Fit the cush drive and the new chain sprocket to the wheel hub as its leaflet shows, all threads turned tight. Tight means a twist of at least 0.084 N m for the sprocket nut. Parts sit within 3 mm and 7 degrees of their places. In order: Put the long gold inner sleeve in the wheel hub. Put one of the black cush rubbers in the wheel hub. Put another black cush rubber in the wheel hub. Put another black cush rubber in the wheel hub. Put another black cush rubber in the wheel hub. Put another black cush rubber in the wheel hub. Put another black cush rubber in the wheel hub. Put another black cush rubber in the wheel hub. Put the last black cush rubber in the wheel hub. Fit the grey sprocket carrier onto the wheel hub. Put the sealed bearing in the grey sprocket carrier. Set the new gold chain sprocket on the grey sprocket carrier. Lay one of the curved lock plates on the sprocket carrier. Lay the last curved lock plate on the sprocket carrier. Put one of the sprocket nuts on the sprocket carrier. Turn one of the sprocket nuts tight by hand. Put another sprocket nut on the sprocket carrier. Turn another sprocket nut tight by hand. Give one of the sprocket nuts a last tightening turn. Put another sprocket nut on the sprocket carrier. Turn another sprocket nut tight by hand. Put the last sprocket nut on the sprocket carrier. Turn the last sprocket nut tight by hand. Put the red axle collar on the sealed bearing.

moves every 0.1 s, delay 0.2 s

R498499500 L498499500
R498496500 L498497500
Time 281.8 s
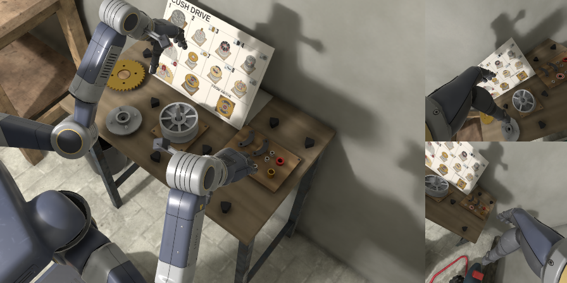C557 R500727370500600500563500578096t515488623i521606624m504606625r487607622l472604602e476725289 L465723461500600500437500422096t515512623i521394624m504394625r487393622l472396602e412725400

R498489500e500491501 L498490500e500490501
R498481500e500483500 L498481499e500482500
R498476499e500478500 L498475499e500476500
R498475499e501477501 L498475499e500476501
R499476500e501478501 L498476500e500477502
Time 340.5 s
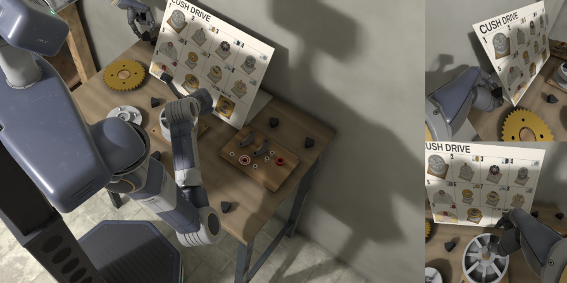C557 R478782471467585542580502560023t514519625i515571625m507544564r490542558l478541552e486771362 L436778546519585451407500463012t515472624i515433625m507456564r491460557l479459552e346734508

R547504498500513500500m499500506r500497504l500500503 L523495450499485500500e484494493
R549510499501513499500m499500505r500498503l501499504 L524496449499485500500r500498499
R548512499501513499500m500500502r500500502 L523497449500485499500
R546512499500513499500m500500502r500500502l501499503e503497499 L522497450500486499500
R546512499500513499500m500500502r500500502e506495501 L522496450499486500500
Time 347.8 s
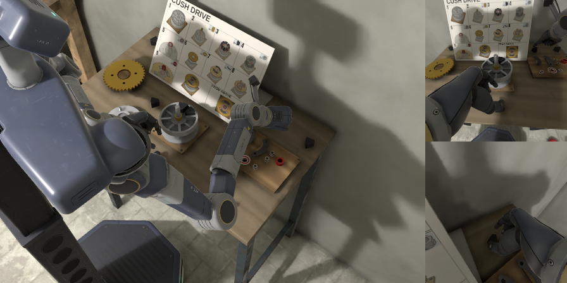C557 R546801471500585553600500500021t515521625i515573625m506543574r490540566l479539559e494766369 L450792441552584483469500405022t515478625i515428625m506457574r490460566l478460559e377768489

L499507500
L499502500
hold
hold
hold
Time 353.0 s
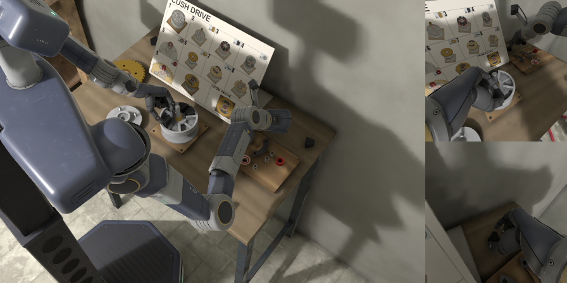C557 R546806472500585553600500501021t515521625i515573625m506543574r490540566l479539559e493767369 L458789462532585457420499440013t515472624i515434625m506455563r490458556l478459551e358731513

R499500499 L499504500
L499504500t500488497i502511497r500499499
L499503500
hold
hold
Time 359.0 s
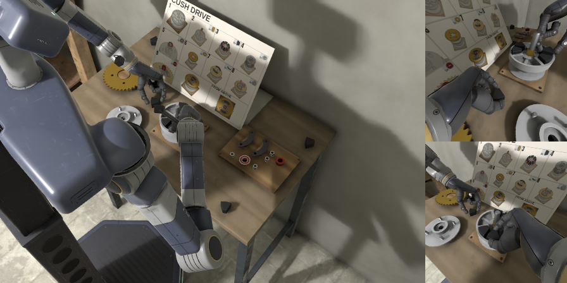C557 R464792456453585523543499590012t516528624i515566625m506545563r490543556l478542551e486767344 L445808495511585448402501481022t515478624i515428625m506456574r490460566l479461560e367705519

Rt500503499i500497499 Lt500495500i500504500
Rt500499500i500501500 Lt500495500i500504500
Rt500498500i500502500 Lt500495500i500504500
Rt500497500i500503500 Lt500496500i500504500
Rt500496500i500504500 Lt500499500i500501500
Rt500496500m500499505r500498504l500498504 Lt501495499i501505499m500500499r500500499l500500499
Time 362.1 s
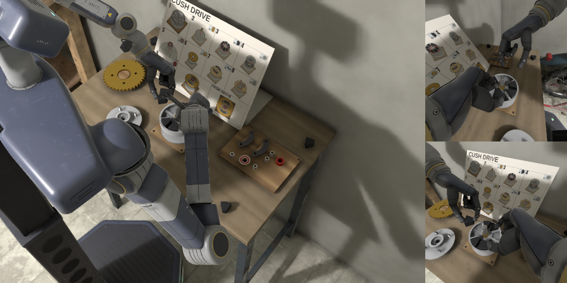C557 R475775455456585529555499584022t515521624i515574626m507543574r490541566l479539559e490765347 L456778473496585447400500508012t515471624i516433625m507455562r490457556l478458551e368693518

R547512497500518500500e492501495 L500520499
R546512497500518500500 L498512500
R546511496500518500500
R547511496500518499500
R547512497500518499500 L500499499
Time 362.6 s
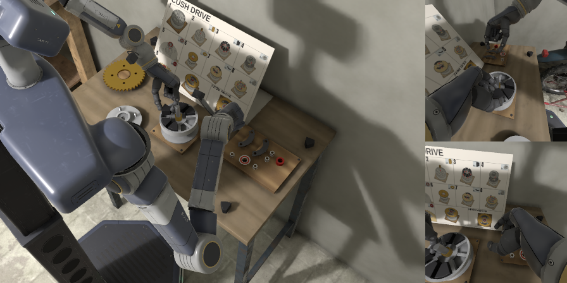C557 R501781454468585542579500561022t515521624i515573626m507543574r490541566l479539559e485767343 L458787470494585447401500512012t515471624i516433625m507455562r490457556l478458551e374700519

R547512497500518500500e502502509
R546511497500519500500e505501510
R546511497500519499500e507500512
R546511497500518499500
R547511497500518499500
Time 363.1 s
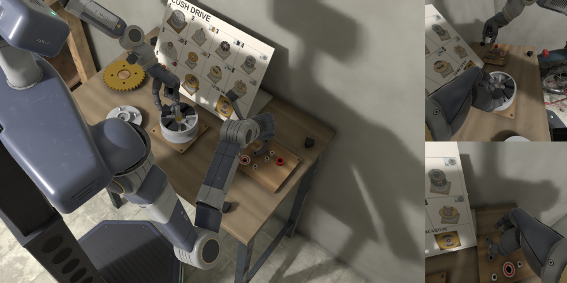C557 R528788453484585550595501530022t515521624i515573626m507543574r490541566l479539559e485769347 L458787470494585447401500512012t515471624i516433625m507455562r490457556l478458551e374701519

R546511498500518500500
R546511498501518500500
R546511498501519499500e517492519
R546511498500519499500e519489520
R540511498500516499500
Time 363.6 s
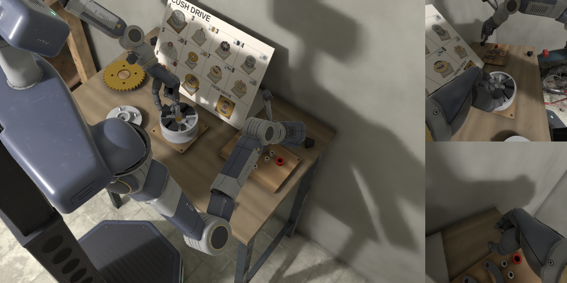C557 R555795451501585553600501497022t515521624i515573626m507543574r490541566l479539559e490767355 L458787470494585447401500512012t515471624i516433625m507455562r490457556l478458551e374701519

R531511499500512499500
R519509499500508499500 L499500499
R507506499 Lt502488497i500511497
R500503499500501500500
R498501500
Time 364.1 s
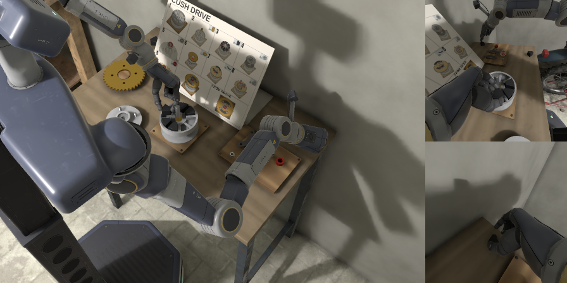C557 R573801451514585551597500474022t515521624i515573626m507543574r490541566l479539559e497763364 L458787470494585447401500512012t515471624i516433625m507455562r490457556l478458551e374701519

hold
hold
hold
R498506499 L499501500500502499500
R498513499 L498502500499504498500
R498515500 L498503500499504498500
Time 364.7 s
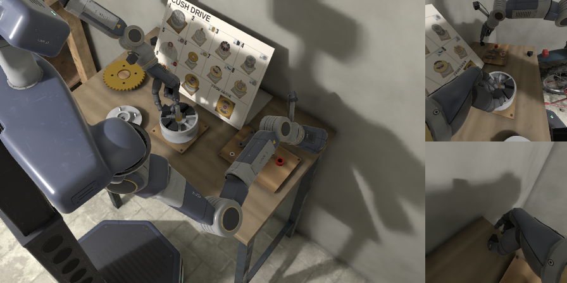C557 R573801451514585551596500474022t515521624i515573626m507543574r490541566l479539559e497763365 L458787470494585447401500512012t516472624i515433625m507455562r490457556l478458551e374701519

R499511500 L499504500499503499500
R499506499 L499504499499502499500
L498504498
L498504498
L498504498t500488497e500506500
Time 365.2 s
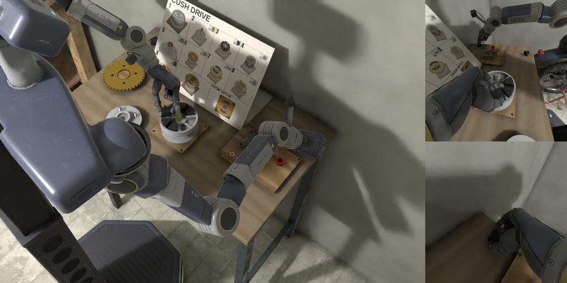C557 R572808451514585551596500474022t515521624i515573626m507543574r490541566l479539559e495765366 L458789470493584446402503518012t516472624i515433625m507455562r490457556l478458551e373706519

Re503497500 L498505499e500507500
L499505499e501506500
Le502503500
hold
hold
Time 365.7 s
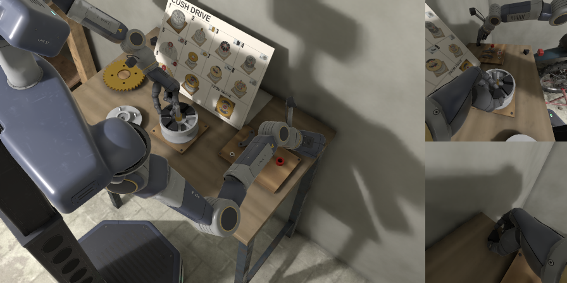C557 R572808451514585551596500474022t515521624i515573626m507543574r490541566l479539559e496764365 L457792470493584446402503518013t515472624i515433625m507455562r490457556l478458551e373708519

Rt500505500i500493500 Lt500494499i501505499
Lt501500500i500501500
Rt500505500i500493500 Lt500502500i500499500
Rt500504500i501493500 Lt500503500i500497500
Rt500502500i501495499 Lt500503500i500496500
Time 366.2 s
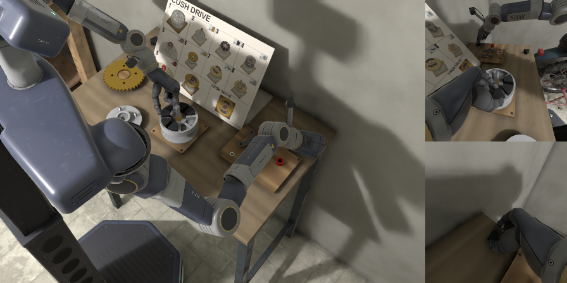C557 R572808451514585551596500474015t515525624i515568626m507543574r490541566l479539559e496765365 L457792470493584446402503518014t516473625i515432625m507455562r490457556l478458551e373708519

Rt500506498i501492497m500500498r500500498l500500499 Lt500503500
Rt500511497i501488496m500500497r500500497l501500497 Li500496500
Rt501513497m500500497
Rt501513497m500500497r500500497l501501497
Rm500500497r500500497l500500498 Li500496500
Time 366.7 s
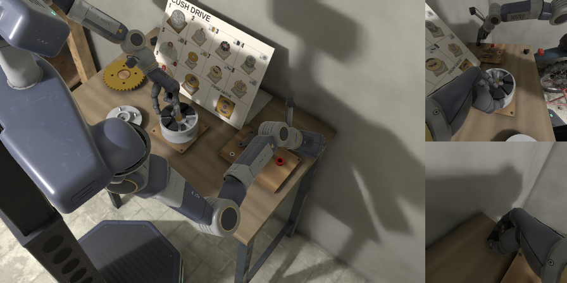C557 R572808451514585551596500474013t515526624i515564625m507543572r490541564l479539558e496765365 L457792470493584446402503518020t515477625i515430625m507455562r490457556l478458551e373708519

Rm500500497l500500498 Le497505500
Rm500500497r500500497l500500498 Le492514499
Le487521498
Rm500500497r500501497l500501498 Li500496501e488526496
Le487527495
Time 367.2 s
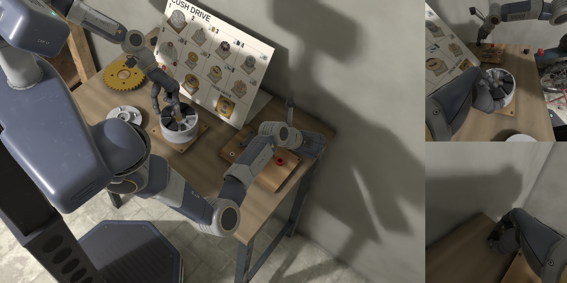C557 R572808451514585551596500474012t515527624i515564625m507543568r490540560l479540554e496765365 L457792470493584446402503518020t515477625i515429625m507455562r490457556l478458551e371711519

Rm500500497r499501498l500501498 Le488529493
Le488532491
Li500496500e489533489
Rm500501499r500501499l500501499 Le491534487
Le493536484
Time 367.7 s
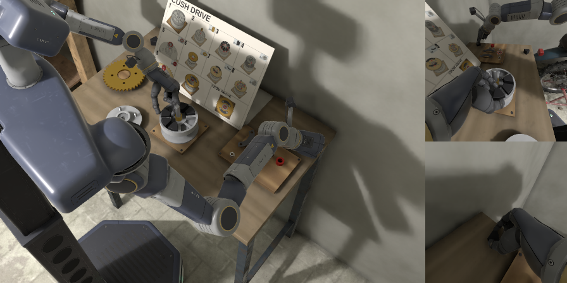C557 R572808451514585551596500474012t515527624i515565625m507544564r490541557l478541552e496764365 L457792470493584446402503518021t515477625i515428625m507455562r490457556l478458551e363726516

Le495537482
L501499497e497537479
Le500537477
Le503536475
Le506535474
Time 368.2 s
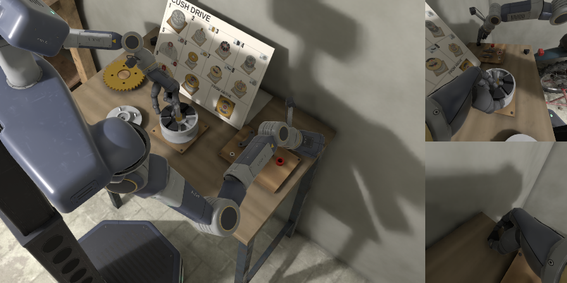C557 R572808451514585551596500474013t515527624i515565625m507544563r490542556l478542551e496764365 L457792470493584446402503518021t515477625i514429625m507455562r490457556l478458551e358745507

Le509533472
Le511531471
Li500495501e514528471
Le516525471
L501499497e518522472
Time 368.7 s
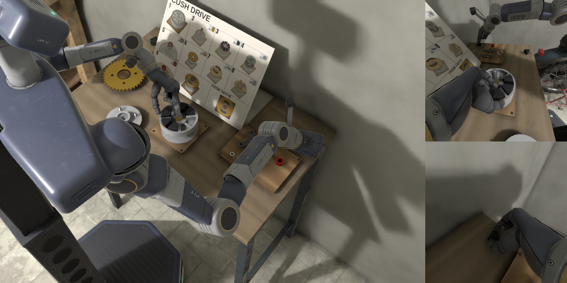C557 R572808451514585551596500474013t515527624i515565625m507544563r490542556l478542551e496764365 L457792470493584446402503517020t515477625i515429625m507455562r490457556l478458551e359763492

Li500494500e518518473
Le518515475
R496494499500497499500 L500499498500501500500e514510482
R490486500500494500500 L499499498e508505491
R482484500500489500500 L498495498i500493501e504501499
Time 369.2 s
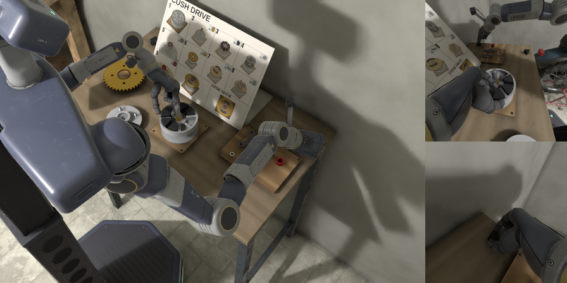C557 R572807451514585551597500474013t515527624i515565625m507544563r490542556l478542551e496764365 L457792470493584446402503517020t515477625i515429625m507455562r490457556l478458551e367775476

R475487501500484500500 L499490498
R472489501500482500500 L499481498
R472489501501481500500 L499473498i501497500
R471489501501481500500e499497482 L495467505503499500500
R471489501500481500500 L489463515506497499500i501498500
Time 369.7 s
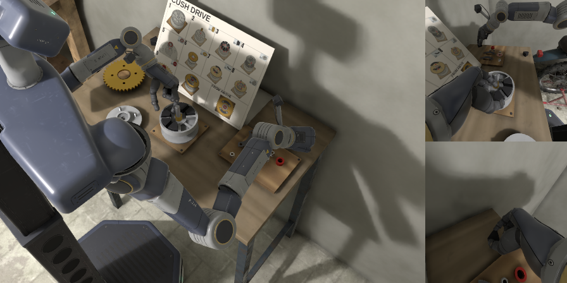C557 R560800452501585553600499500013t515527624i515565625m507544563r490542556l478542551e493766358 L456787470493584446402503517022t515477625i514425626m507455562r490457556l478458551e369775475

R471489501500481500500 L481475528510495499500t500502500i500504500m500501504r500502504l500501503
R471489502500481501500 L475494537512493499500i500505500m500501506r500501503
R471489502500482501500 L472505541513493499500m500500507r500502507l501502506
R471489502500482500500 L472509541514493499500m500500506l500501504
R471488502500481500500e510487490 L472511541515493500500m500500506r500500504l500500503
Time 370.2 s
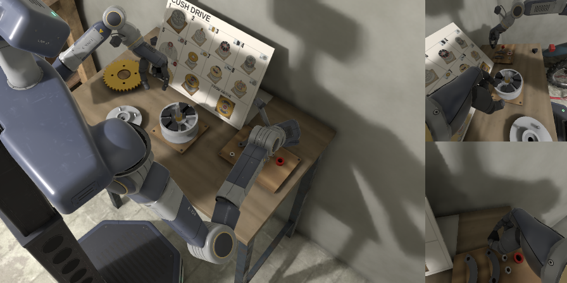C557 R544795453482585550594500534013t515527624i515565625m507544563r490542556l478542551e493764349 L448776484499592460400503509022t515479625i515427625m507456567r490458559l478459553e366772481

R471489502500481500500 L473511541514492501500r500500502l500500502
R471489502500481500500 L473511541514492501500r500500502
R471489502500481501500 L473511541515492501500
R471489502500482501500 L475511542515492502500l500500501
R471489503500482500500 L478511542515492502500r500501501
